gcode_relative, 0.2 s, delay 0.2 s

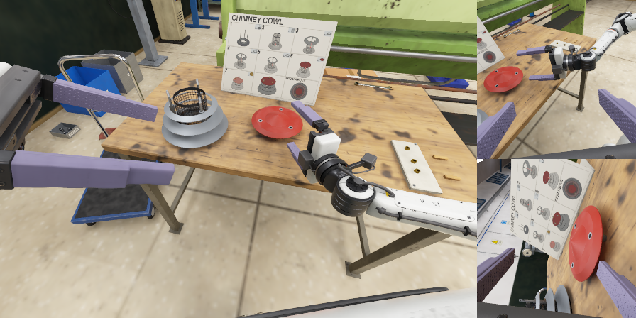R 556 -227 110, 98 8 -15, -15 -6 -99, 128. L 348 79 298, 21 -83 -52, -95 -29 8, 128. Base. Camera 147 -10 475, 64 -8 -76, -13 -99 0

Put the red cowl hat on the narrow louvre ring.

T1 G91 G1 X0.0 Y0.0 Z0.0 A0.4 B-0.1 C-0.3 S127.8
